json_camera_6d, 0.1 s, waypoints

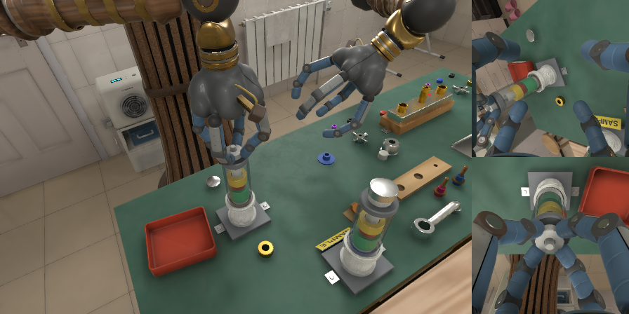R -6 -16 571, 10 74 67, -95 -13 28, 27, tips 0 -24 178, 23 0 177, 0 22 177, -24 0 177. L 185 -108 680, -60 58 55, 58 -16 80, 100, tips 0 60 179, 60 0 179, 0 -59 179, -59 0 179. Base. Camera 601, -10 -74 -67
{"right": {"position": [-0.006, -0.016, 0.571], "rotation": [-0.294, 0.665, -0.686, -0.950, -0.127, 0.284], "gripper": 0.027, "thumb": [0.000, -0.024, 0.178], "index": [0.023, 0.000, 0.177], "middle": [0.000, 0.022, 0.177], "ring": [-0.024, 0.000, 0.177]}, "left": {"position": [0.185, -0.108, 0.680], "rotation": [-0.552, -0.797, 0.243, 0.580, -0.157, 0.800], "gripper": 0.100, "thumb": [0.000, 0.060, 0.179], "index": [0.060, 0.000, 0.179], "middle": [0.000, -0.059, 0.179], "ring": [-0.059, 0.000, 0.179]}, "base": [0.000, 0.000, 0.000]}

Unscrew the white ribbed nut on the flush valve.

{"right": {"position": [-0.006, -0.016, 0.571], "rotation": [-0.327, 0.661, -0.676, -0.939, -0.150, 0.308], "gripper": 0.012, "thumb": [0.000, -0.022, 0.177], "index": [0.020, 0.000, 0.176], "middle": [0.000, 0.019, 0.176], "ring": [-0.020, 0.000, 0.176]}, "left": {"position": [0.184, -0.108, 0.680], "rotation": [-0.560, -0.792, 0.243, 0.579, -0.164, 0.799], "gripper": 0.100, "thumb": [0.000, 0.060, 0.179], "index": [0.060, 0.000, 0.179], "middle": [0.000, -0.060, 0.179], "ring": [-0.060, 0.000, 0.179]}, "base": [0.000, 0.000, 0.000]}
